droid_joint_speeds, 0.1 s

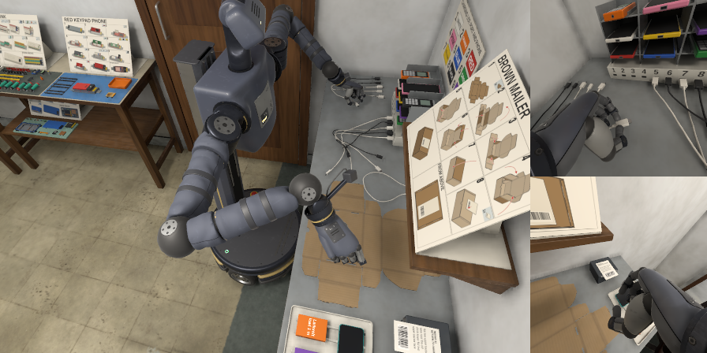R joints 65 85 -52 123 -119 80 -91, 499 -399 1048, 24 24 -94, 71 -71 0, 13, tips 17 28 106, 17 67 108, 6 43 74, -10 40 66, -22 39 60. L joints 87 105 -125 122 -164 35 -65, 385 474 814, 28 -28 -92, -70 -72 0, 2, tips 18 -34 106, 19 -57 109, 7 -45 63, -10 -43 55, -22 -42 50. Torso joints 665. Base. Camera 471 -806 1804, -27 58 -77, 93 35 -6

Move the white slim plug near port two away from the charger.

[0.00, 0.00, 0.00, 0.00, 0.00, 0.00, 0.00, 0.86, 0.000, 0.000, 0.000, 0.000, 0.000, 0.000, 0.000, 0.000, 0.000, 0.000, 0.000, 0.000, 0.000, 0.000, 0.000, -0.39, 0.20, 0.19, 0.03, 0.05, -0.70, -0.62, 1.00, 0.000, 0.000, 0.000, 0.000, 0.000, 0.000, 0.000, 0.000, 0.000, 0.000, 0.000, 0.000, 0.000, 0.000, 0.000, 0.000, 0.000, 0.000, 0.00]
